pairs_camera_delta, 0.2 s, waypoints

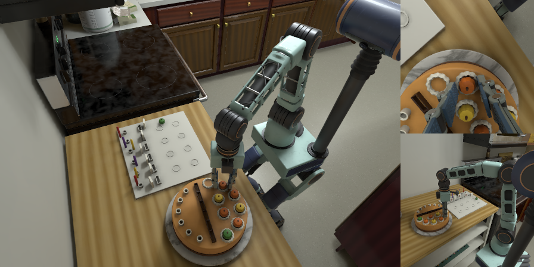R 77 163 888, -1 67 74, 100 2 -1, 35. Base. Camera 1759, 1 -66 -75

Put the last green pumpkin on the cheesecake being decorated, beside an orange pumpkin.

position x=+0 y=-8 z=-8 rotation rx=+0.0 ry=+0.2 rz=+0.2 | base forward=+0 left=+0 turn_left=+0.0
